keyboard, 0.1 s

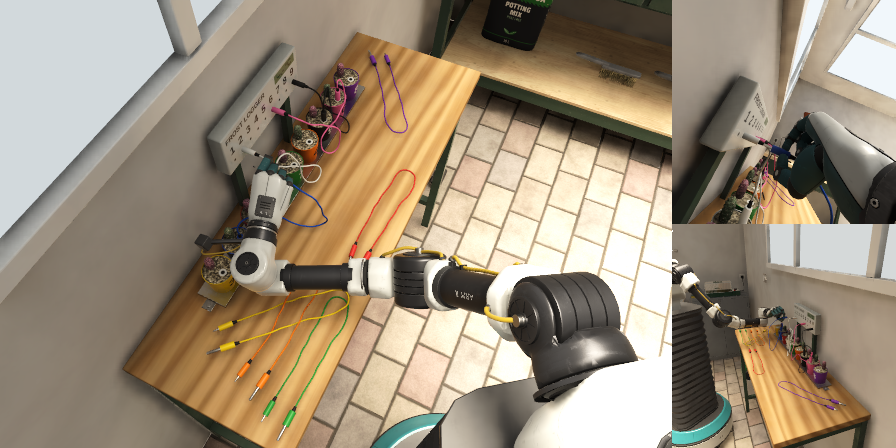R -142 867 639, 5 44 89, 20 -88 43, 0, tips 18 36 106, 19 56 108, 6 45 62, -10 43 56, -22 42 50. Base. Camera 1064, -1 86 51, 100 1 0

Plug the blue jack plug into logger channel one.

> a1 f1 w1 thumb -1 -4 3 index -1 4 3 ring -1 1 -1
